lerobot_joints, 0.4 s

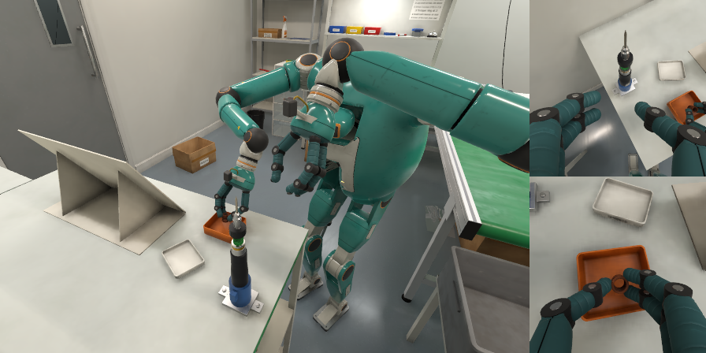R joints 76 40 -74 107 40 -73 154, 519 -29 52, 53 14 -83, 39 -92 9, 12, tips 0 -15 145, 12 14 147, -12 14 147. L joints 88 68 -51 121 -109 97 -23, 503 203 291, 54 7 -84, -1 -100 -9, 39, tips 0 29 145, 12 -28 147, -12 -27 147. Torso joints 471. Base. Camera 772 503 551, -50 -68 -53, -82 58 2
{"right_j1.pos": 75.8, "right_j2.pos": 39.6, "right_j3.pos": -74.2, "right_j4.pos": 106.6, "right_j5.pos": 39.5, "right_j6.pos": -73.3, "right_j7.pos": 153.9, "right_grip.pos": 9, "right_thumb_x.pos": 0.0, "right_thumb_y.pos": -14.8, "right_thumb_z.pos": 145.4, "right_index_x.pos": 11.5, "right_index_y.pos": 14.4, "right_index_z.pos": 146.7, "right_middle_x.pos": -11.5, "right_middle_y.pos": 14.0, "right_middle_z.pos": 146.8, "left_j1.pos": 88.3, "left_j2.pos": 67.7, "left_j3.pos": -51.5, "left_j4.pos": 120.9, "left_j5.pos": -109.3, "left_j6.pos": 96.5, "left_j7.pos": -22.5, "left_grip.pos": 31, "left_thumb_x.pos": 0.0, "left_thumb_y.pos": 28.8, "left_thumb_z.pos": 145.3, "left_index_x.pos": 11.5, "left_index_y.pos": -27.7, "left_index_z.pos": 146.9, "left_middle_x.pos": -11.5, "left_middle_y.pos": -27.5, "left_middle_z.pos": 146.7, "t1.pos": 471.3, "forward.pos": 0.0, "left.pos": 0.0, "turn_left.pos": 0.0}

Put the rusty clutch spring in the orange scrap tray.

{"right_j1.pos": 75.2, "right_j2.pos": 38.4, "right_j3.pos": -74.5, "right_j4.pos": 104.8, "right_j5.pos": 38.6, "right_j6.pos": -72.5, "right_j7.pos": 153.6, "right_grip.pos": 0, "right_thumb_x.pos": 0.0, "right_thumb_y.pos": -9.3, "right_thumb_z.pos": 143.5, "right_index_x.pos": 11.5, "right_index_y.pos": 10.5, "right_index_z.pos": 145.0, "right_middle_x.pos": -11.5, "right_middle_y.pos": 8.2, "right_middle_z.pos": 144.8, "left_j1.pos": 88.2, "left_j2.pos": 67.7, "left_j3.pos": -51.5, "left_j4.pos": 120.9, "left_j5.pos": -109.3, "left_j6.pos": 96.5, "left_j7.pos": -22.5, "left_grip.pos": 31, "left_thumb_x.pos": 0.0, "left_thumb_y.pos": 29.1, "left_thumb_z.pos": 145.4, "left_index_x.pos": 11.5, "left_index_y.pos": -28.7, "left_index_z.pos": 146.9, "left_middle_x.pos": -11.5, "left_middle_y.pos": -27.2, "left_middle_z.pos": 146.8, "t1.pos": 471.3, "forward.pos": -0.1, "left.pos": 0.1, "turn_left.pos": 0.0}
